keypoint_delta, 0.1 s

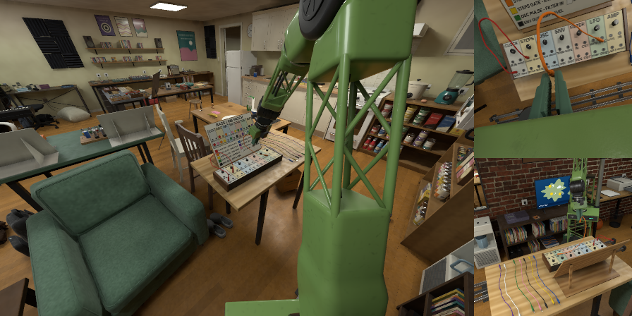R 94 434 766, -18 92 35, 78 -8 62, 9. Base. Head -2 35. Camera 1493, 0 57 82, 100 0 0

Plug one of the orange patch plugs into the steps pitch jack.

R484525484492493513478496502 B500500500 E499500
